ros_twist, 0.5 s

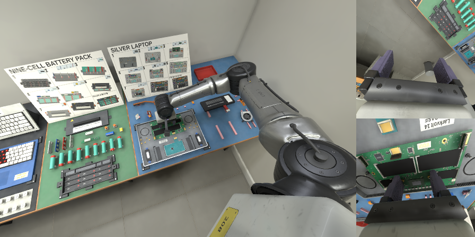R 468 -249 30, 0 1 -100, 50 86 0, 62. L 511 403 417, 0 0 -100, 0 -100 0, 94. Base. Head -48 62. Camera 203 -48 695, 31 -35 -88, -74 -67 0

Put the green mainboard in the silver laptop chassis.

right_twist: {linear: {x: 0.000, y: 0.000, z: 0.000}, angular: {x: 0.00, y: 0.00, z: 0.00}}
right_gripper: {position: 0.077}
left_twist: {linear: {x: 0.000, y: 0.000, z: 0.000}, angular: {x: 0.00, y: 0.00, z: 0.00}}
left_gripper: {position: 0.094}
cmd_vel: {linear: {x: 0.000, y: 0.000}, angular: {z: 0.000}}
head: {pan: 0.00, tilt: 0.00}
